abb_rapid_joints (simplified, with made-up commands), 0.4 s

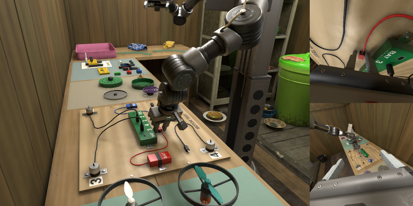R joints 21 48 -5 133 -60 11 -113, 424 -164 441, 25 94 -25, 97 -24 7, 110. L joints 38 44 -55 48 -60 7 2, 493 424 15, 12 -44 -89, 97 26 0, 27. Torso joints 929. Base. Camera 611 1132 449, -13 -90 -41, -99 14 0
T_ROB_R: MoveAbsJ [20.9,47.5,-5.5,132.9,-60.2,11.4,-113.3], v10, fine, tool0;
T_ROB_R: g_MoveTo 110.0;
T_ROB_L: MoveAbsJ [37.8,44.4,-54.9,48.0,-60.3,6.7,1.6], v10, fine, tool0;
T_ROB_L: g_MoveTo 26.8;
Set_torso [928.8];
Set_base [0.0,0.0,0.0];

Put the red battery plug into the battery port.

T_ROB_L: MoveAbsJ [37.4,44.6,-54.5,48.6,-60.1,6.4,2.3], v10, fine, tool0;
T_ROB_L: g_MoveTo 0.0;
Set_base [0.1,0.0,0.0];
